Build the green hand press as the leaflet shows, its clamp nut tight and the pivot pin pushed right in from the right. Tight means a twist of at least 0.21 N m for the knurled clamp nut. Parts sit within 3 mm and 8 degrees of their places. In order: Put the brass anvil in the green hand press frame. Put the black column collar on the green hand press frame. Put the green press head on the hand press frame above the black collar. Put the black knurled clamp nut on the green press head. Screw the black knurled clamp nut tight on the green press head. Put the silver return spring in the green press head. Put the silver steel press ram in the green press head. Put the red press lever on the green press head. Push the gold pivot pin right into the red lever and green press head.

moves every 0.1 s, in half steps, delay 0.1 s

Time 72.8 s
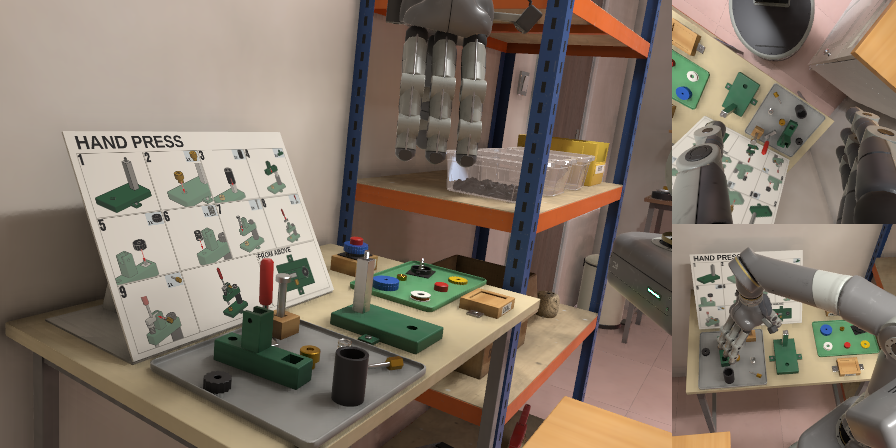C512 R530510427500600500492500400152t500408676i530590678m500590678r470590678e624416445

hold
R496502501500518498500
R488506504499546496500
R483512507499566496500
R481514509497578496500
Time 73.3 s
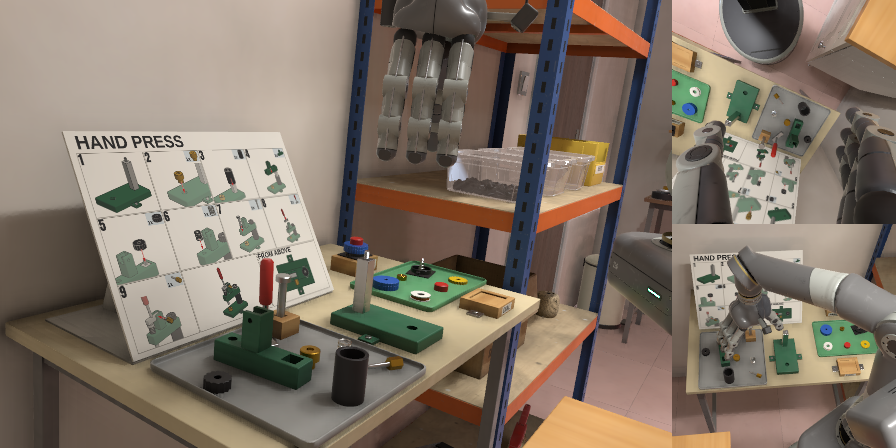C512 R528511427502600500469500405152t500408676i530590678m500590678r470590678e622417445

R479514509495584497500
R480514511495586497500
R480514511495584497500
R481514509495584497500
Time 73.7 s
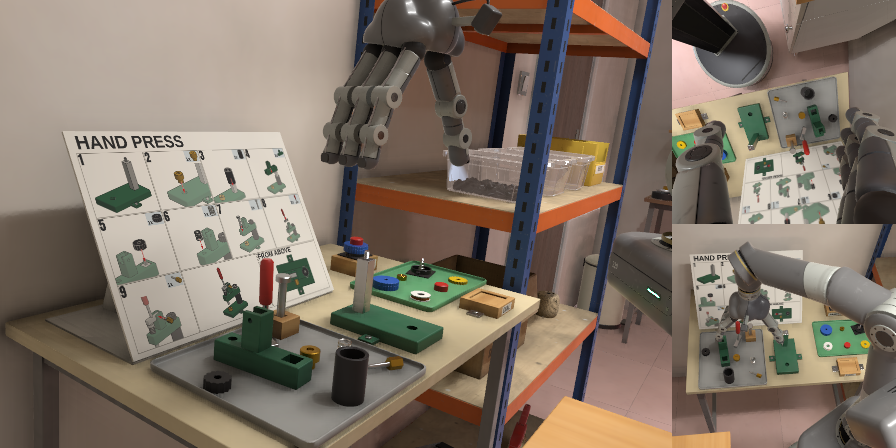C512 R523514429503600495418500443152t500408676i530590678m500590678r470590678e616417445

R481516509494584499500
R479516509494586501500
R480516511494586501500
R479516509494584501500
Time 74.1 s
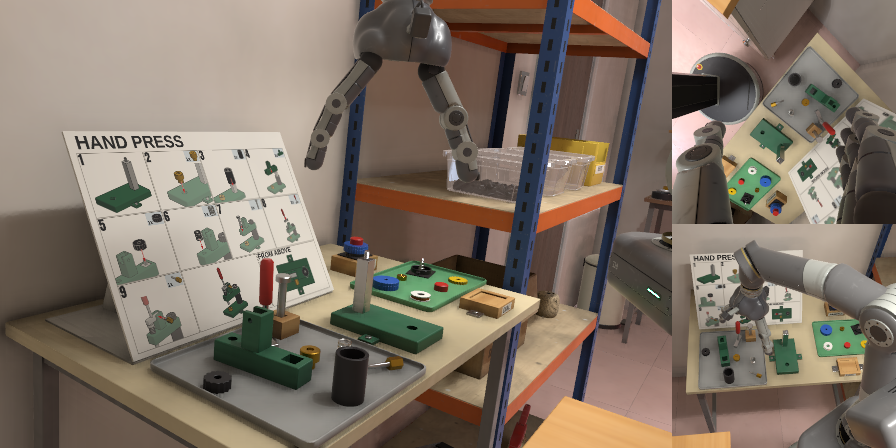C512 R519518431500599490400500505152t500408676i530590678m500590678r470590678e613418445

R479518509494584503500
R479520509495584505500
R479518509497584505500
R479518509497582505500
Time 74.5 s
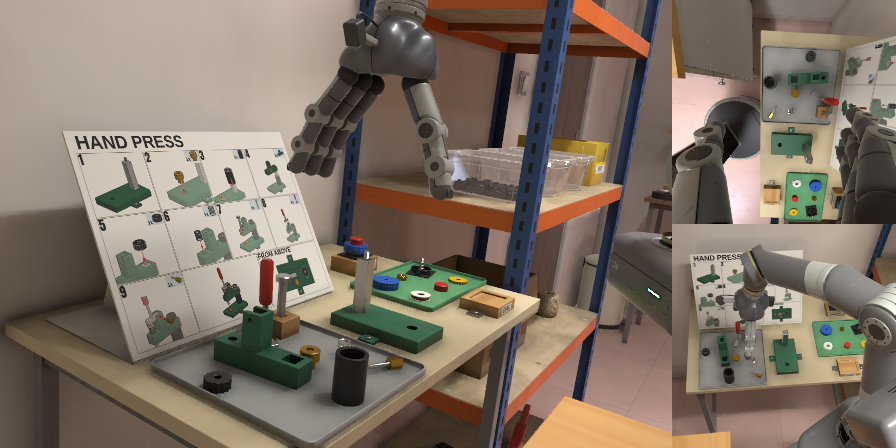C512 R514522433491599489424500565152t500408676i530590678m500590678r470590678e612418445

R479520507497578507500
R479520507499576506500
R481520507499574506500
R479522507499572506500
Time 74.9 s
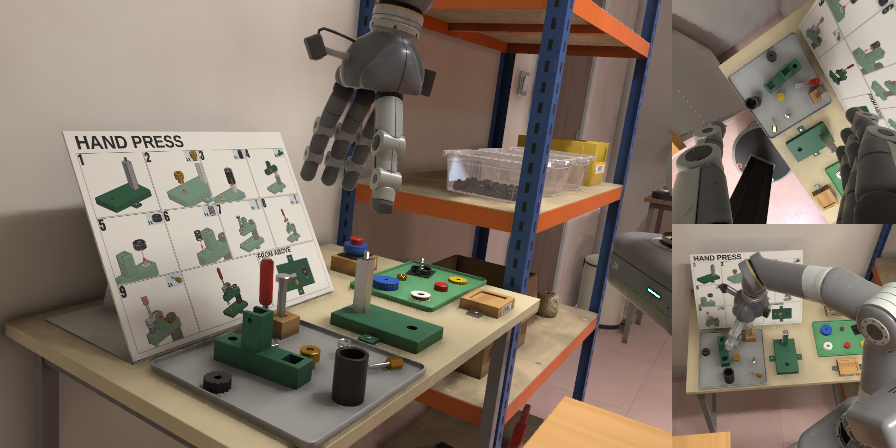C512 R509527435483598495474500597152t500408676i530590678m500590678r470590678e611418445

R477522508501570506500
R477522508501570506500
R477524508501572506500
R479522507503564506500
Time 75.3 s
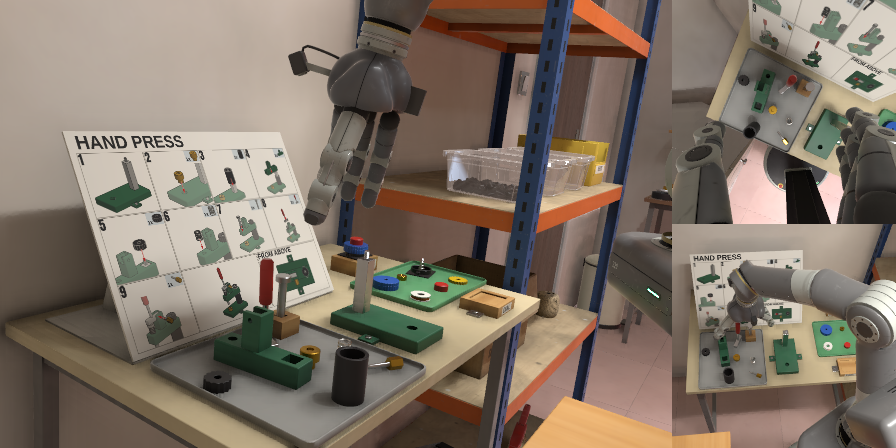C512 R504532437479598506528500596152t500408676i530590678m500590678r470590678e607419443

R481518505503552504500
R488512502502532502500
R496504503502512502500
hold
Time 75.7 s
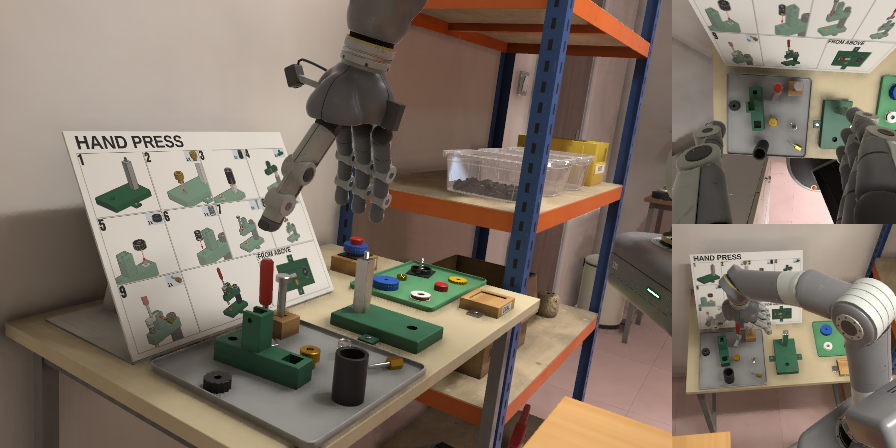C512 R500535438481597514558500581152t500408676i530590678m500590678r470590678e600421440

hold
hold
Ri500503499r500503499
Ri500512494r500513494
Ri500520490r500520490
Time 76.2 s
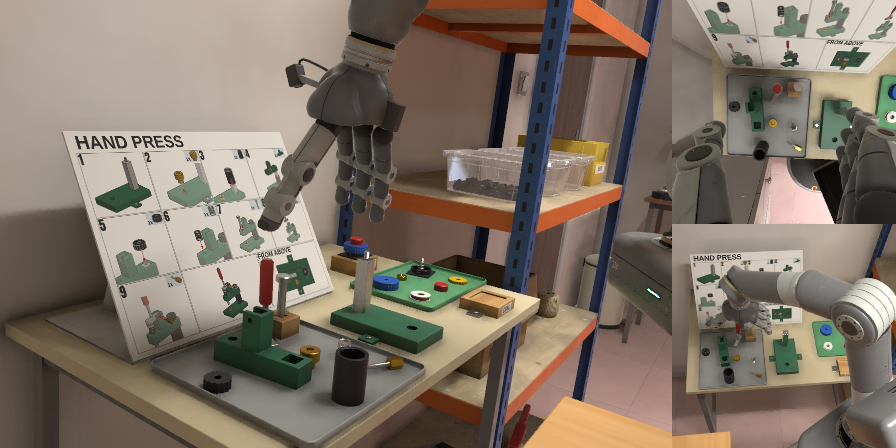C512 R500535438480597514558500582152t500408676i530591678m500590678r470591678e600421440

Ri500528483r500528482
Ri500522485r500522485
Ri500513490r500515489
Ri500507494r500507494
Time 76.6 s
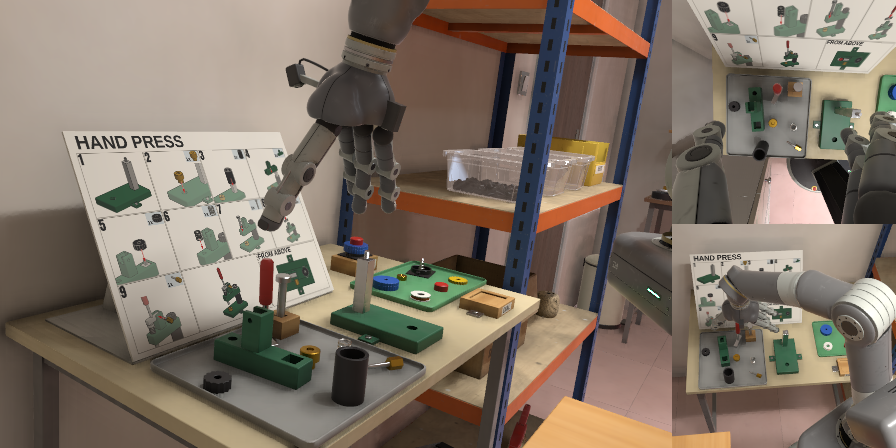C512 R501535438480597514558500582152t500407676i530618663m500590678r470617663e600421440

hold
Rt500501500m500499500
R500502500500484500500t500509500m500491500
R500504498498456498500t500512500m500488500
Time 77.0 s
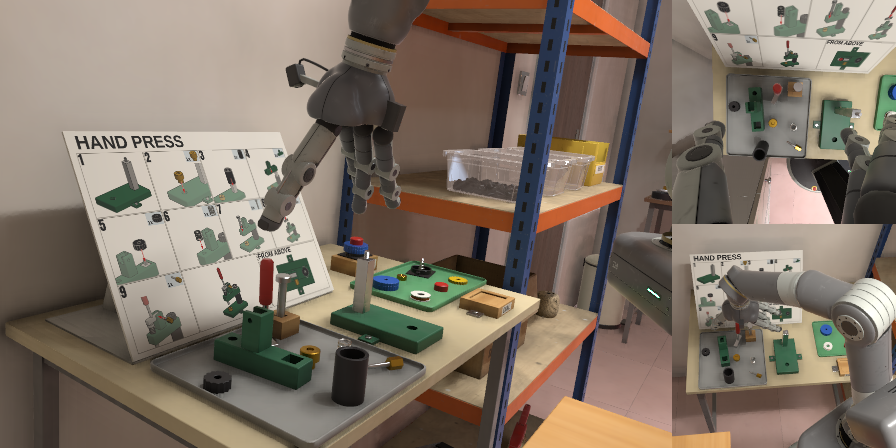C512 R501535438480597514558500582152t500407676i530625657m500590678r470621660e600421440

R502506500497438496500t500511500m500489500
R502506500499430496500t500509499m500490499
R500506498499428496500t500508499m500489499
R499506496499428496500t500507500m500489500
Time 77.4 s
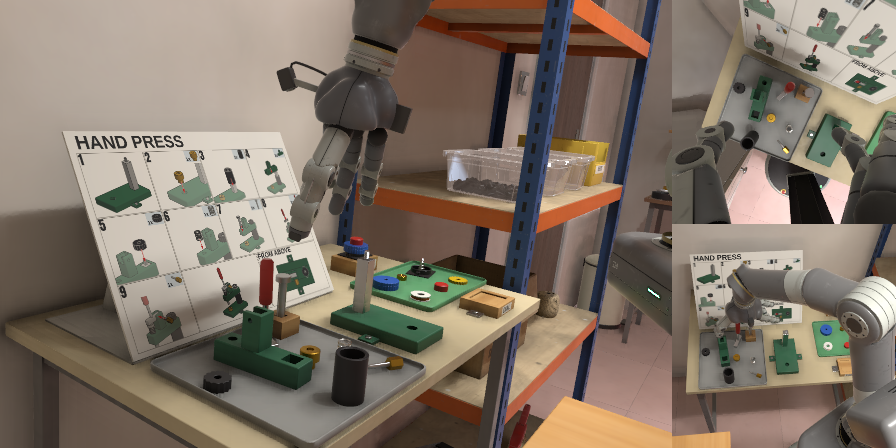C512 R501536438478598505519499598132t500420676i530625657m500576679r470620661e601421443

R500506498499426496500t500506500m500488500
R500506498501424496500t500507500m500487500
R499506496502422498500t500508500m500488500
R499504496502422498500t500508500m500488500
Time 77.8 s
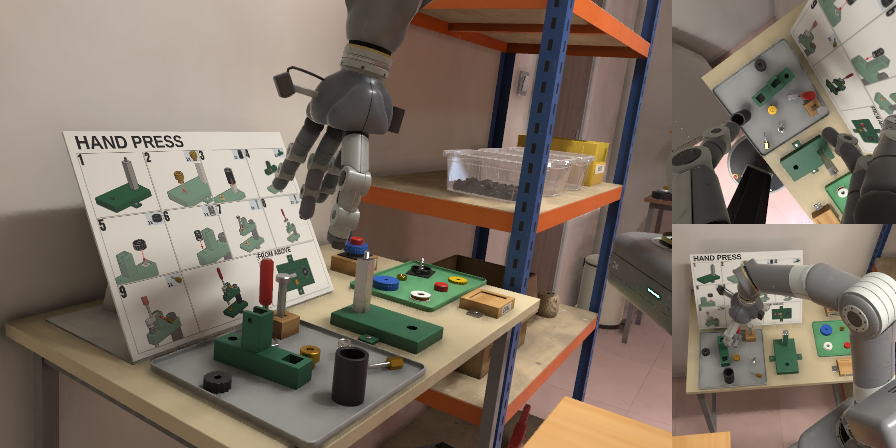C512 R501538437482598494462499593110t500428676i530625657m500561678r470620661e599421446

R500504498502420498500t500509499m500488500
R499506496504416497500t500509500m500488500
R499506496504414497500t500510500m500488500
R499504494504416497500t500510500m500488500
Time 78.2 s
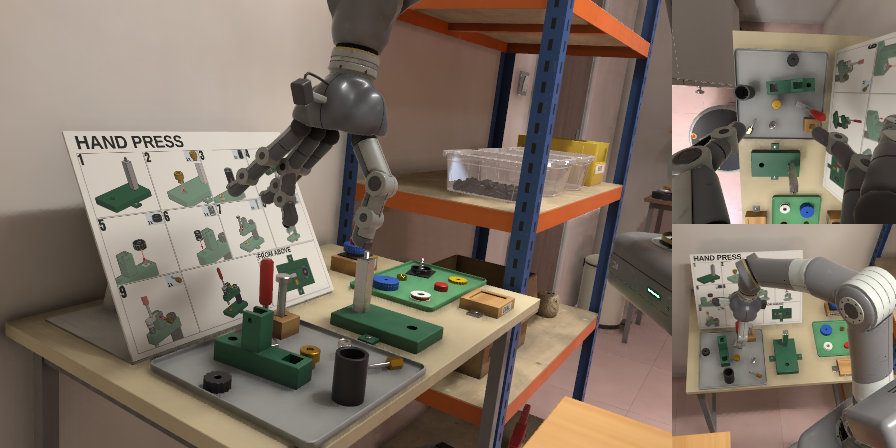C512 R501539436490599487415498553086t500437676i530625657m500547678r470620661e594423449

R499502496504416499500t500510500m500488500
R499504494504414501500t500509500m500489500
R499502494504414501500t500511500m500495500
R499502494504414501500t500512500m500496500
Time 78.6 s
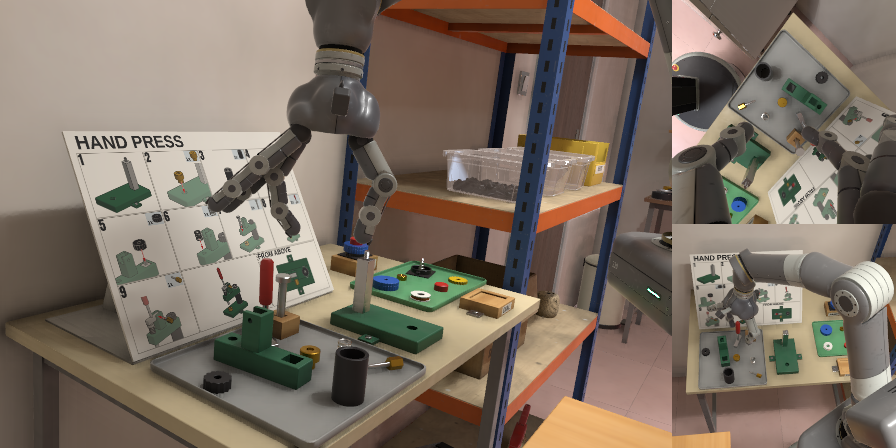C512 R501540435499599487401497489062t500448676i530625657m500533678r470620661e589425452

R499502494502414502500t500512500
R499502494502414502500t500512500
R499500494503414504500t500501500m500498500
R501504494503416504500t500507498i500498502m500487496r500503498
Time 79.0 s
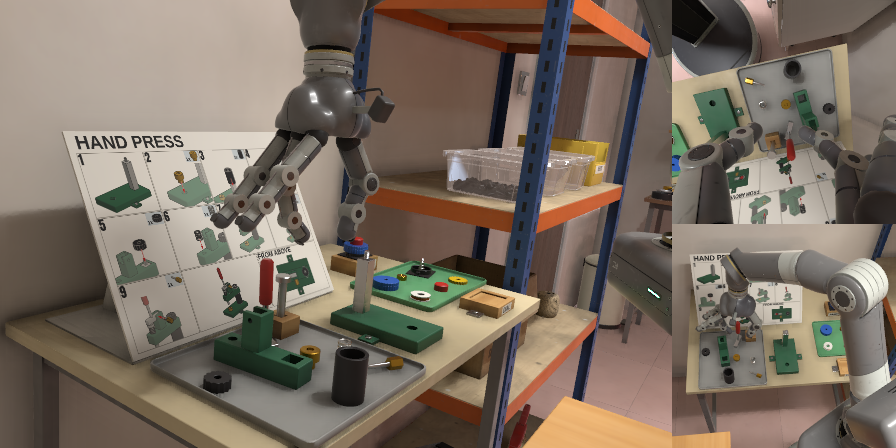C512 R501540433505599490429497430046t500460676i530625657m500530678r470620661e585428454

R501506494503416504500t500505500i500500499m500501500r500504496
R499510494501414504500m500503501r500504496
R499514494499414504500t500504501i500501499
R501520496499414504500i500505496
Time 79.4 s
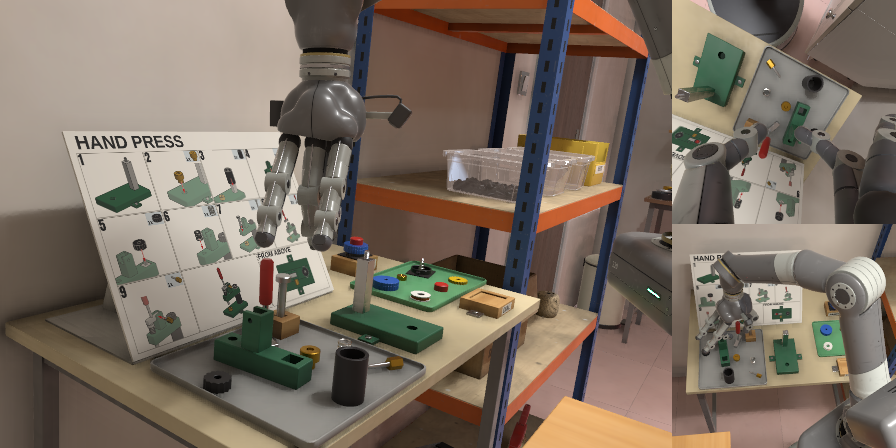C512 R501541432507600496487496401037t500466676i530622660m500527677r470623658e583429456

R501526494499414504500i500505496m500501500
R501534494499416504500t500501500i500503498
R501546494496416503500
R501566496496416503500
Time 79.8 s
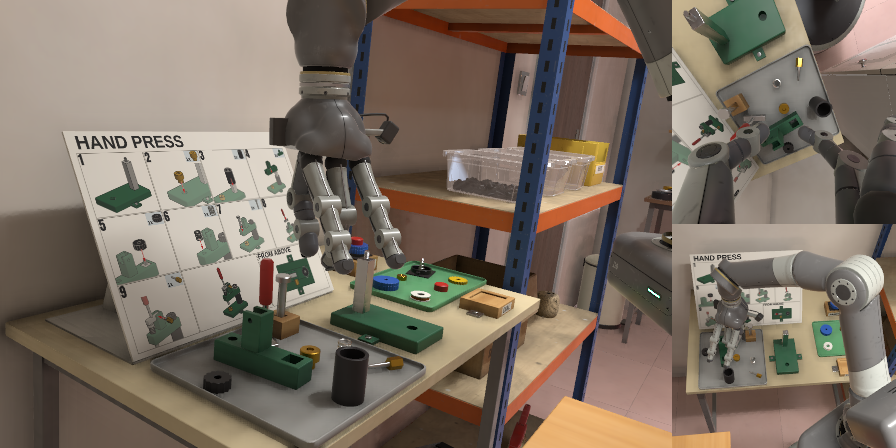C512 R501547431506600498551496414038t500468676i530625657m500530678r470625657e580431459

R501586496496418503500
R501584494496430503500
R499570496496446503500
R502544498498468502500
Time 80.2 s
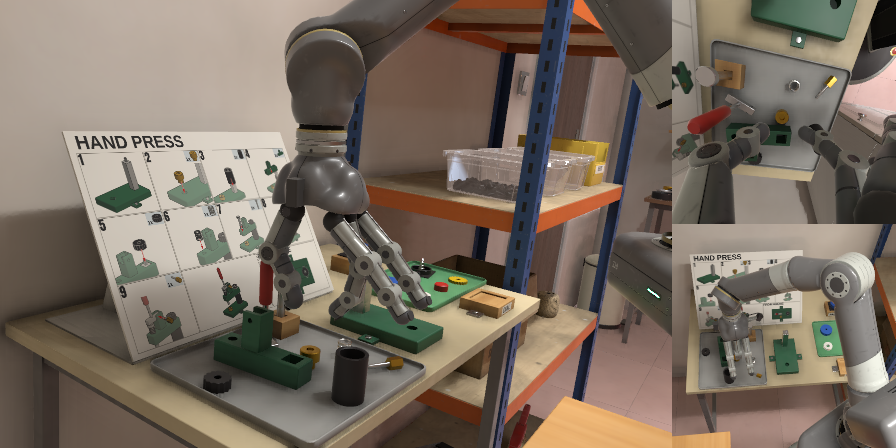C512 R501564430505600499591495460038t500468676i530624657m500530678r470625657e571438464

R500518500500488500500
R500500500
hold
hold
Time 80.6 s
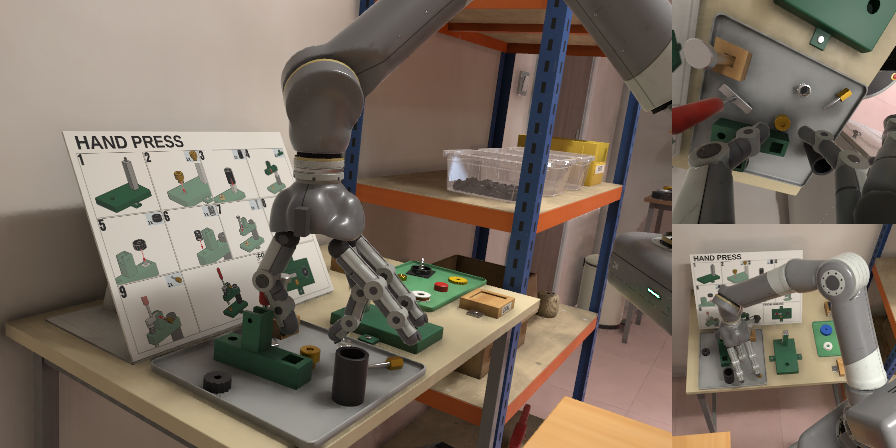C512 R501570429505600499596495474038t500468676i530625657m500530678r470625657e568441465

R500518500
R500544500
R500546498
R500522498498500502500
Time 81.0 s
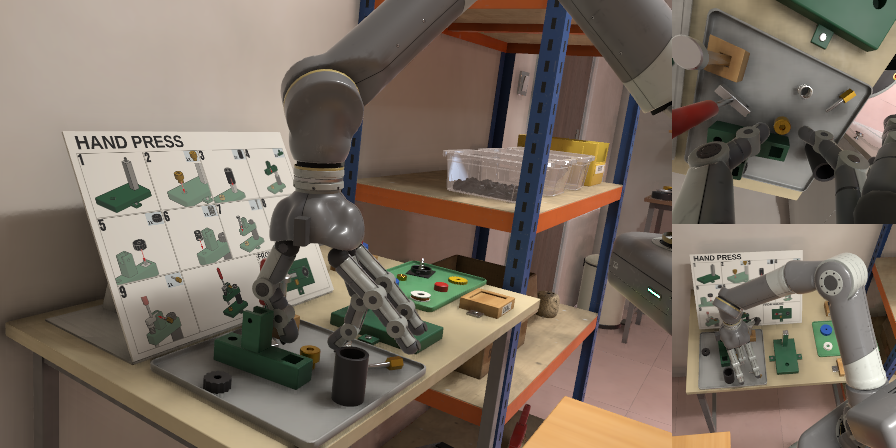C512 R501574430505600499596495473038t500468676i530625657m500530678r470625657e566443465

R500504500
hold
hold
Rt500506500m500495500
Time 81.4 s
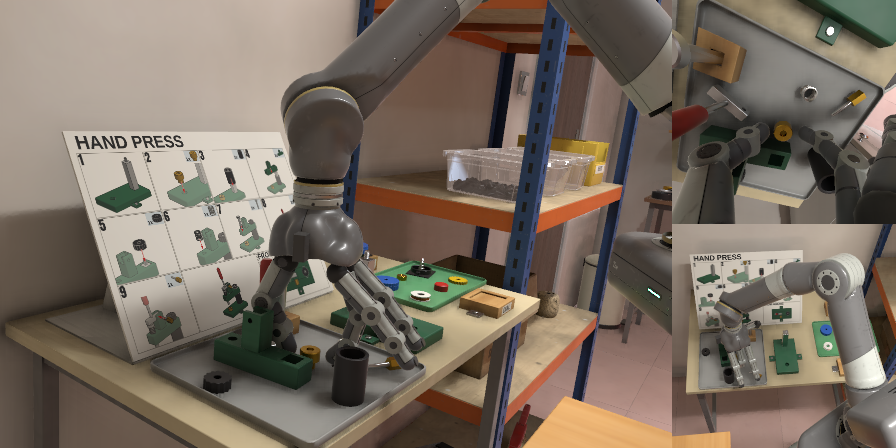C512 R501577429504600498596495473038t500468676i530625657m500530678r470625657e564444466

Rt500509500m500491500
Rt500504499i500499501m500495499r500499501
Rt500508498i500494505m500489497r500494505
Rt500511497i500493506m500485495r500493506
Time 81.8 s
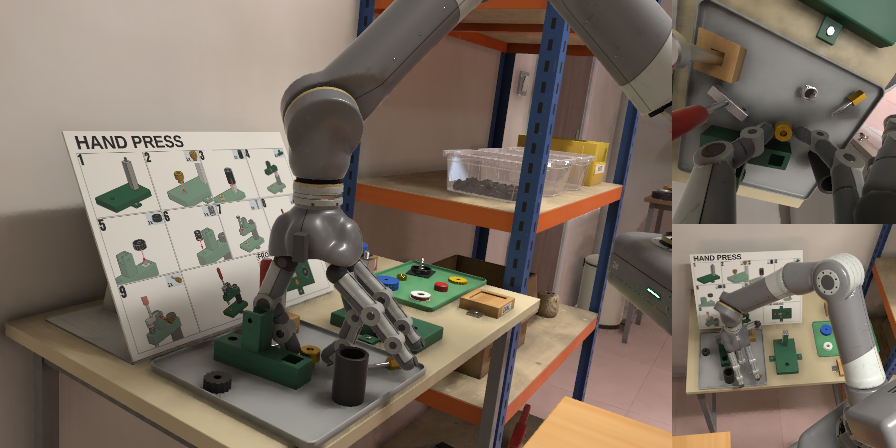C512 R501577429504600498596495473026t500474676i530624657m500523678r470624657e565444466

Rt500511497i500492506r500492506
Ri500492506r500492506
R500496500i500492506m500487496r500492506
R500488500i500492505r500492505
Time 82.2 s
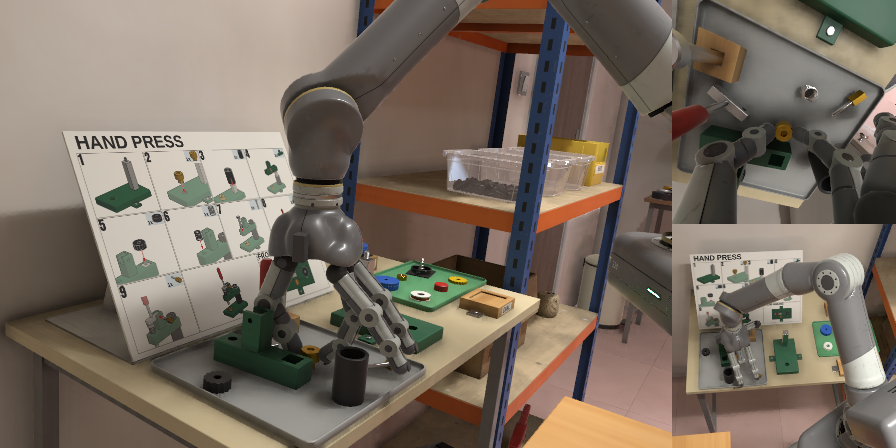C512 R501577429504600498596495473021t500477675i530616664m500521677r470616664e564444466

R500468500i500492505r500492505
R500454500i500492505r500492505
R502466500i500492505r500492505
Ri500492505r500492505
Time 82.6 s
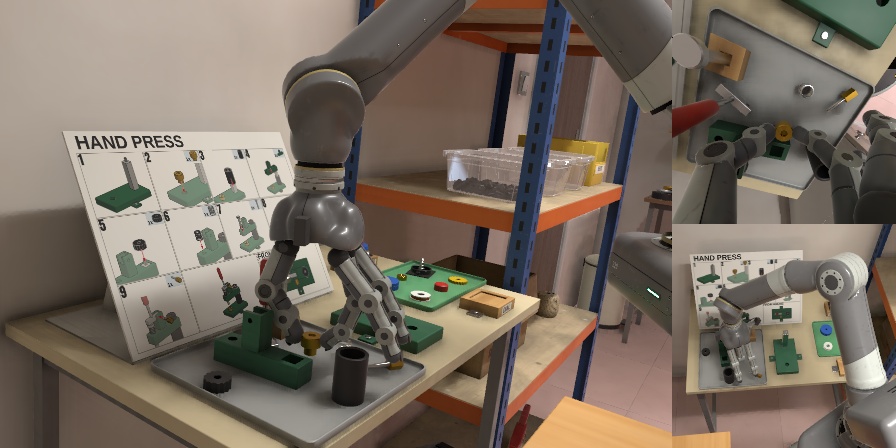C512 R501571429504600498596495473021t500477675i530606670m500521677r470606670e568441465

Ri500492504r500491504
hold
R502492502500504500500
R505466505500522500500i500497501r500498501
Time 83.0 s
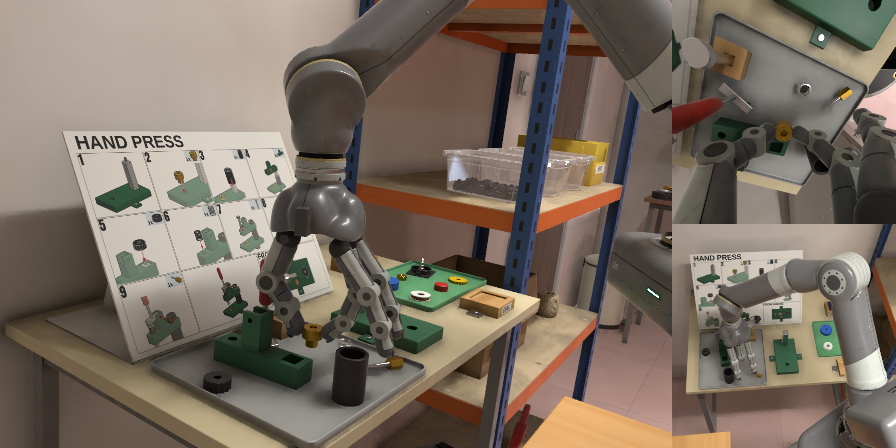C512 R501570429504600498596495473021t500477675i530597675m500521677r470596675e568441465

R510434511500542500500
R516408514500562500500
R521398517500576498500
R521414519500584498500
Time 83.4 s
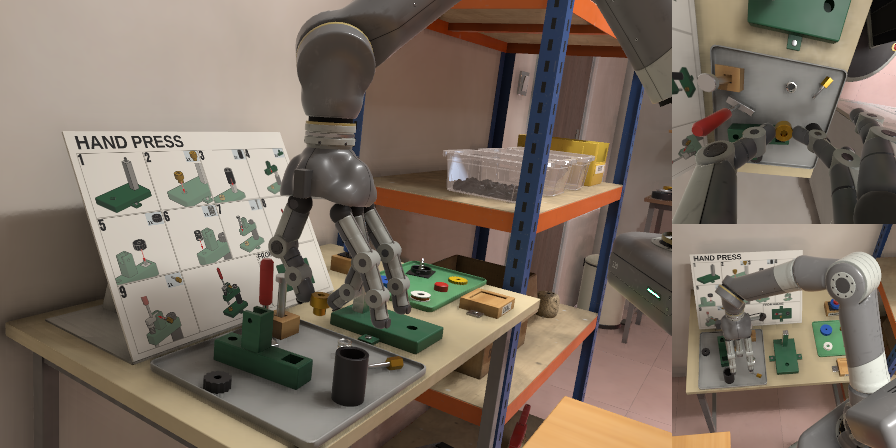C512 R503557431503600497584496446021t500477675i530594676m500521677r470594676e578433463

R522436521500588498500
R522456521500588498500
R524468521500588498500
R523476519500588498500
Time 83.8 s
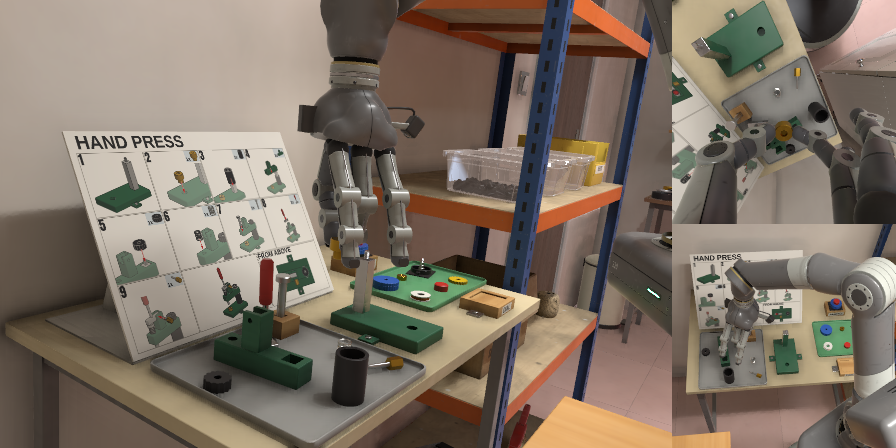C512 R508542436501600495532495406021t500477675i530594676m500521677r470594676e592425458

R523480519500588498500
R523486519502588500500
R524490521502588500500
R523492519500590500500
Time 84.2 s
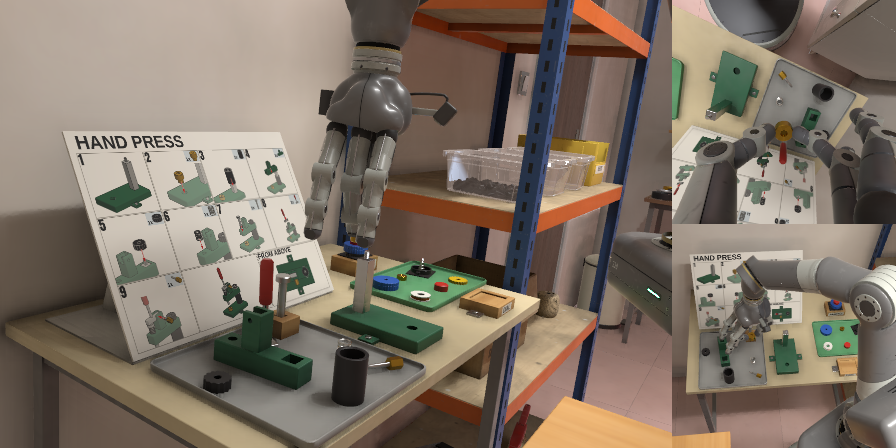C512 R513537440498600496465495406021t500477675i530594676m500521677r470594676e600421454

R524494521500590498500
R523496519500588498500
R521498519500588500500
R521500519500590500500
